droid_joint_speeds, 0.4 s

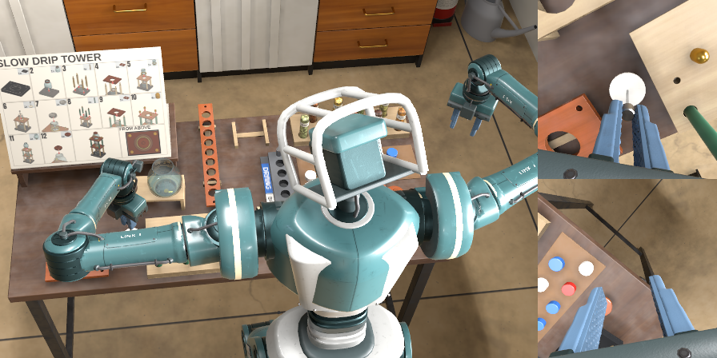R joints 109 72 -113 97 -85 84 -121, 438 -418 220, -1 0 -100, -58 -81 0, 44. L joints 94 95 -116 114 -99 70 -21, 312 458 105, 0 -1 -100, -66 -75 0, 12. Torso joints 413. Base. Camera -739 278 1708, 58 -9 -81, -12 -99 3

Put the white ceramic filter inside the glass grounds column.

[0.00, 0.00, 0.00, 0.00, 0.00, 0.00, 0.00, 0.60, 0.20, -0.15, 0.42, 0.29, 0.24, 0.58, 0.39, 1.00, 0.000, 0.000, 0.000, 0.000]
